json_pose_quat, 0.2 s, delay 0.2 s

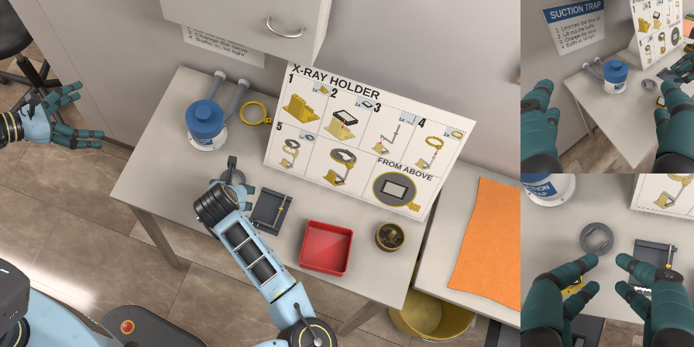R 511 -121 96, 44 12 -89, 28 -96 1, 18, tips 19 -17 131, 19 17 131, -19 17 131, -19 -17 131. L 472 207 255, 74 -52 -42, -58 -82 0, 112, tips 19 66 131, 19 -66 131, -19 -66 131, -19 66 131. Base. Camera 154 -375 1252, 34 18 -92, 46 -89 0
{"right": {"position": [0.511, -0.121, 0.096], "rotation": [0.030, -0.962, -0.136, -0.235], "gripper": 0.018, "thumb": [0.019, -0.017, 0.131], "index": [0.019, 0.017, 0.131], "middle": [-0.019, 0.017, 0.131], "ring": [-0.019, -0.017, 0.131]}, "left": {"position": [0.472, 0.207, 0.255], "rotation": [0.162, 0.804, -0.257, 0.511], "gripper": 0.112, "thumb": [0.019, 0.066, 0.131], "index": [0.019, -0.066, 0.131], "middle": [-0.019, -0.066, 0.131], "ring": [-0.019, 0.066, 0.131]}, "base": [0.000, 0.000, 0.000]}

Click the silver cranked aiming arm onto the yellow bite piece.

{"right": {"position": [0.530, -0.208, 0.085], "rotation": [0.002, -0.995, -0.070, -0.066]}}
